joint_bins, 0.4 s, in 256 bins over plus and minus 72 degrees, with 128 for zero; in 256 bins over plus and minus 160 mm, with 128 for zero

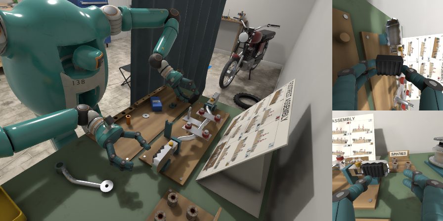R joints 54 49 -76 123 153 81 7, 517 -123 910, 97 6 -21, 5 -100 -3, 68, tips 0 -43 145, 12 42 146, -12 41 146. L joints 77 83 -97 136 1 -70 -80, 486 298 922, 86 9 -51, 52 -16 84, 50, tips 0 37 145, 12 -30 146, -12 -30 146. Torso joints 471. Base. Camera 763 -406 1346, -41 71 -57, 83 55 9

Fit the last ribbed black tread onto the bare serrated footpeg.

128 128 128 128 128 128 128 138 128 128 128 128 128 128 128 128 128 126 131 117 118 101 132 92 72 128 128 128 128 128 128 128 128 128 128 128 128 128
